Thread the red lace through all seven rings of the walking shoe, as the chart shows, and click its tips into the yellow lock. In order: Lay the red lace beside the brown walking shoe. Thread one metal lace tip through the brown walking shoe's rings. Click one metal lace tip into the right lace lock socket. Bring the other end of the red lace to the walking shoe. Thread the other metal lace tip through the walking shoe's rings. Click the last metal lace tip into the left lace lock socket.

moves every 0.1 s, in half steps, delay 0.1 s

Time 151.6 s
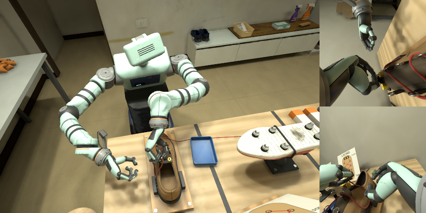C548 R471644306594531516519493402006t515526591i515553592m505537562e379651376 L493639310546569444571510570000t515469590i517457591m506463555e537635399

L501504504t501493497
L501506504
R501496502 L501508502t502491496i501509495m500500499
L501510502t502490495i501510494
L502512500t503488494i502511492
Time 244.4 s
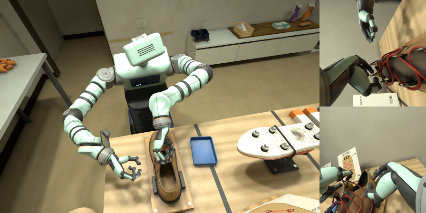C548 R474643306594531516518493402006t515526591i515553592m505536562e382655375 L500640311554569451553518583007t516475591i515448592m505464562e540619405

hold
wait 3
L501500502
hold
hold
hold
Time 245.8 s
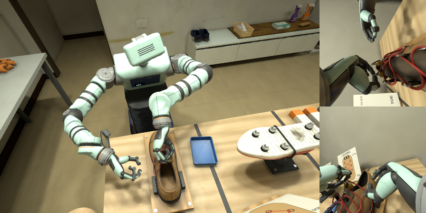C548 R474643306594531516518493402006t515526591i515553592m505536562e382655375 L500639311554569451553518583000t515470591i516453592m505464562e540619405

Lt500500499i500501499
Lt500497498i500503498m500500499
Lm500500497
hold
Lm500500497
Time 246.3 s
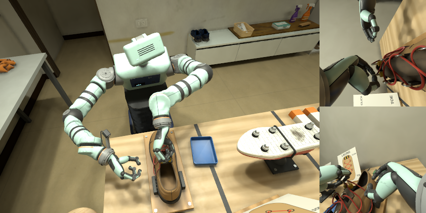C548 R474643306594531516518493402006t515526591i515553592m505536562e382655375 L500639311554569451553518583000t515469590i516456591m505464561e540619405

Lm500500497
hold
Lm500500498
Lm500499498
hold
Lt501495498i501504498
Lt501490495i502508495
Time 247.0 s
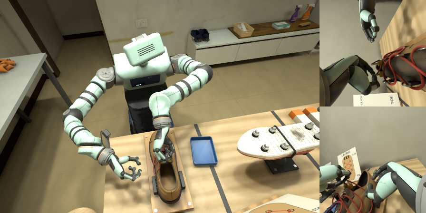C548 R474643306594531516518493402006t515526591i515553592m505536562e382655375 L500639311554569451553518583000t515469590i516456591m505463556e540619405

Lt502485492i503513491
Lm500500499
Lt502486492m500500498
L499500504
L499504504t502490495i502509495m500500498
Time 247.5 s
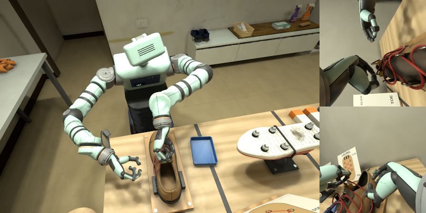C548 R474643306594531516518493402006t515526591i515553592m505536562e382655375 L501639311554569451553518583000t514467590i516457591m505463555e540619405

L499506504t501494497i501506497
L499508504t501493496i501507496
L500510502t502491495i502509495
L501512502t502489494i502510493
L501512502t503488494i500511493
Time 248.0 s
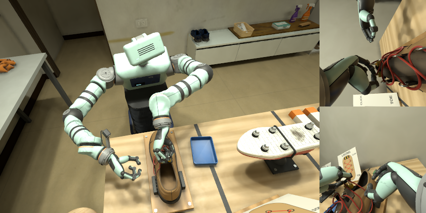C548 R474643306594531516518493402006t515526591i515553592m505536562e382655375 L500640311554568451553518583000t514467589i518457591m505463553e540619405

L502512500t503487493i502513492
L500512500i503514491
hold
L501504502
L501500502
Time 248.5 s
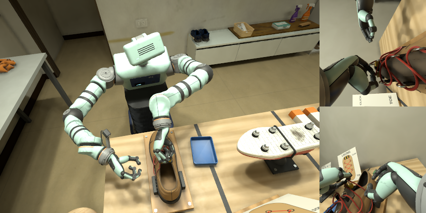C548 R474643306594531516518493402006t515526591i515553592m505536562e382655375 L500641311554569451553518583000t512467589i516456591m505463553e540620405

hold
L501500502
hold
hold
Lt504487492
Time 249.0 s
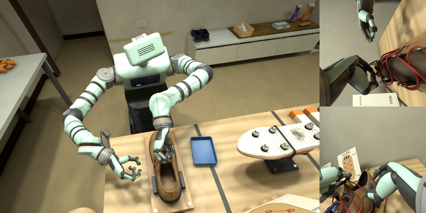C548 R474643306594531516518493402006t515526591i515553592m505536562e382655375 L500641311554569451553518583000t513467589i516456591m505463553e540620405

L501498502
hold
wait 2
L501496502
hold
hold
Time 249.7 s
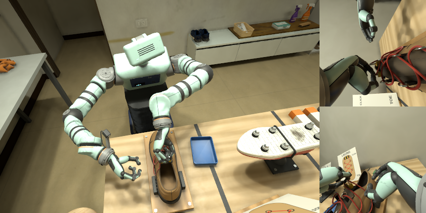C548 R474643306594531516518493402006t515526591i515553592m505536562e382655375 L500640311554569451553518583000t513467589i516457591m505463553e540620405

L501498504
R496492509497500503500 Li503513491
R476470529487502517500 Lt503492496i502507495m500500503
R459448547477506531500 Lt502501500i500497499m500502504
R451440554475506535500 Lt502507501i499490500m500500508
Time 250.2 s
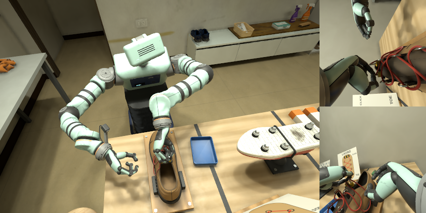C548 R470639309591540512518488402006t515526591i515553592m505536562e379652376 L500640311554569451553518583000t513467589i516456591m505463554e540620405

R451440555474506537500 Lt502508502i499489501m500500507
R451442554476506537500 Lt501508501i499491501
R453442554476506537500 Lt500503501i499497501
R453440556474504539500 L501498502t500501500m500500501
R458446551476504535500 L500496502i500501500
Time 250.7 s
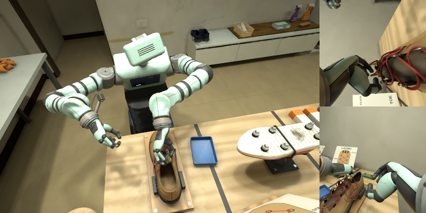C548 R456625323572569492518470406006t515526591i515553592m505536562e365636386 L500640311554569451553518583009t515476591i514445592m505463562e540620405

R476468531489502520500 L497488505
R493488511498500508500 L493478511
R502496500500500502500 L488466515
L484456521500500502500
L490452530503498513500
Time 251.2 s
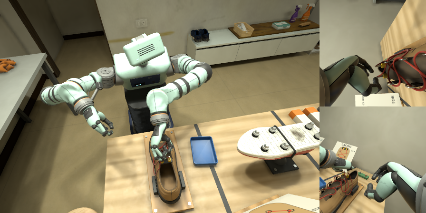C548 R451620328562577485521465408006t515526591i515553592m505536562e362630390 L498635313554569451553518583008t515475591i515446592m505463562e539618406

L501456537510496527500
L512466540512496540500
R503498503 L523476541515494547500
L524480541518492552500
L524478541518492552500
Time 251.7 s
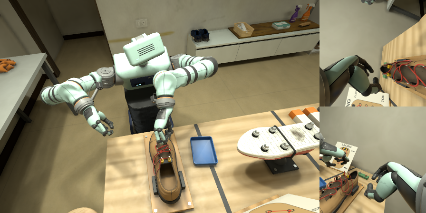C548 R451620328562577485521465409006t515526591i515553592m505536562e362630389 L499627323530587461542525587008t515475591i515446592m505463562e546613410

L524478543518494552500e549504525
L524480543516494552500e551506527
L526480544516494552500
L527480548514492551500
L537476563505486545500
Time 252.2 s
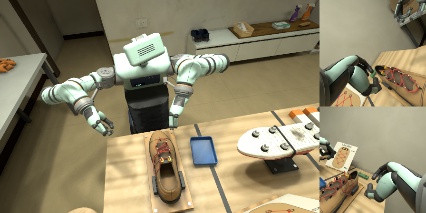C548 R451620328562577485521465409006t515526591i515553592m505536562e362630389 L504622335485596476523527593008t515475591i515446592m505463562e560614418

L546472580497480536500
L547470589493478533500
L541474581494480531500
R500498502 L523486547497488518500
L507494514
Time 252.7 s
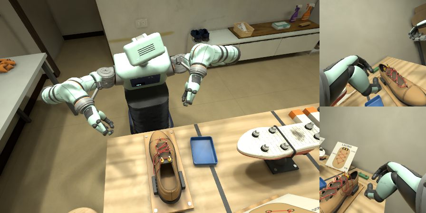C548 R451619329562577485521465409006t515526591i515553592m505536562e362630389 L514615355460585467496535594008t515475591i515446592m505463562e579617437

L500498502
hold
hold
hold
hold
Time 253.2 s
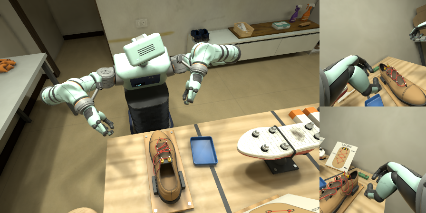C548 R451620328562577485521465409006t515526591i515553592m505536562e362630389 L515615356460585467495534594008t515475591i515446592m505463562e580617439

hold
hold
hold
hold
hold
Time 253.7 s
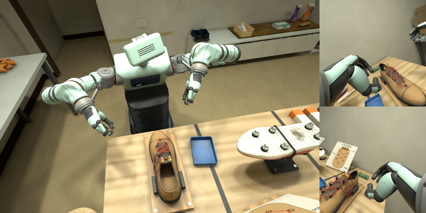C548 R451620328562577485521465409006t515526591i515553592m505536562e362630389 L515615355460586467495534594008t515475591i515446592m505463562e580617439

hold
hold
hold
hold
hold
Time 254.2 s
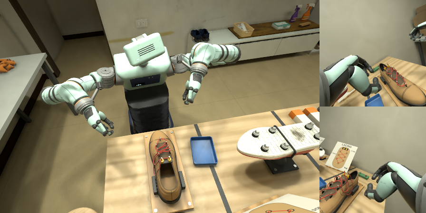C548 R451620328562577485521465409006t515526591i515553592m505536562e362630389 L515615355460586467495534594008t515475591i515446592m505463562e580617439

done
